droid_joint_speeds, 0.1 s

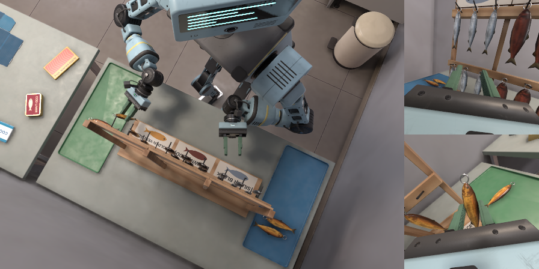R joints 56 38 -67 122 -20 -72 -88, 520 -136 128, 92 7 -38, -5 -96 -28, 30. L joints 8 33 -47 138 -94 -97 -108, 317 304 219, 71 68 20, 70 -71 -6, 43. Torso joints 430. Base. Camera 519 329 1447, -13 -13 -98, -71 70 0

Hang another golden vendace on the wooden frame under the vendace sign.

[-0.08, 0.05, -0.22, -0.15, -0.81, 0.49, 0.10, 0.74, -0.71, 0.14, 0.75, -0.04, 0.25, -0.01, 0.94, 0.61, 0.003, 0.000, 0.000, 0.00]
